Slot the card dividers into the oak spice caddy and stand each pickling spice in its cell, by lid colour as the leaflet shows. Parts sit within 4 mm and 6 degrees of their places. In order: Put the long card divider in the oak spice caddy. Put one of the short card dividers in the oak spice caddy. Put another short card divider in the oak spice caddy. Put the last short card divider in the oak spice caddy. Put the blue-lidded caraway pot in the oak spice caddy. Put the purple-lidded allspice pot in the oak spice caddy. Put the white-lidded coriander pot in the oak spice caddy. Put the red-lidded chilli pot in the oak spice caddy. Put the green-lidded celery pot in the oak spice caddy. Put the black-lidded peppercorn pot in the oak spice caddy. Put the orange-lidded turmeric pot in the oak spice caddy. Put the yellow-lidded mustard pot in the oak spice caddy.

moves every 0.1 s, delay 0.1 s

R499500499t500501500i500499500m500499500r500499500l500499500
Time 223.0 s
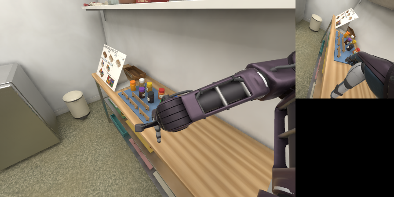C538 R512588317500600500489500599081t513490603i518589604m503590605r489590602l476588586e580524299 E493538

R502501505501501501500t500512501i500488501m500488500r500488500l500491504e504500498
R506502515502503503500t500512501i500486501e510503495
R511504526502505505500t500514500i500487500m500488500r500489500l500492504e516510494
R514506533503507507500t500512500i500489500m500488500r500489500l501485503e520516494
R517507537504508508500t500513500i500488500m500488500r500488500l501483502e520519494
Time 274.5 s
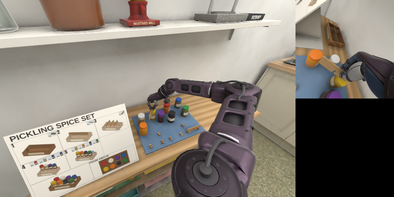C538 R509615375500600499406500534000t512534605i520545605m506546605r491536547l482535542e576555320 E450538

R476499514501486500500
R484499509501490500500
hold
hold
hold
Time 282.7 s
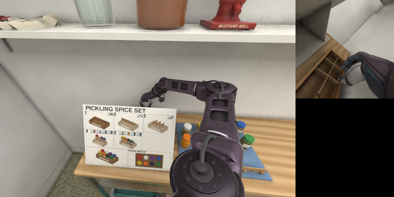C538 R501619381495600502402494520017t512524605i520554606m505554605r491533554l481533548e566559328 E450538

R499500500l501500501
hold
Rl500500501
hold
B498500494
B494501482
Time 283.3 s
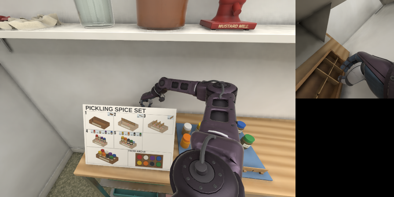C538 R501619381494600502402494520017t512524605i520554606m505554605r491534555l482533549e566559328 E450538

B489503469
B485504457
B481504447
B478505438
B476506432
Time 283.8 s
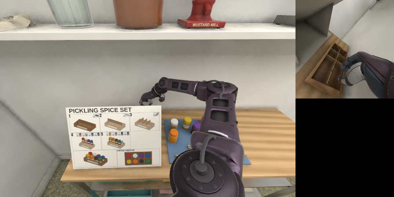C538 R501619381495600502402494520017t512524605i520554606m505554605r491534555l482533549e567559328 E450538

B474507426
B473507423
B473507423
B474507425
B475507429
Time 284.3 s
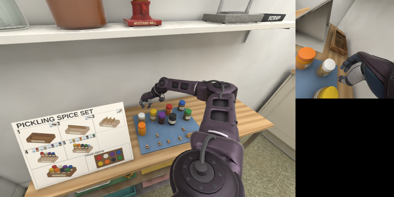C538 R501619381494600502402494520017t512524605i520554606m505554605r491534555l482533549e566559328 E450538

B477506434
B480505444
B484504453
B488503464
B492501477
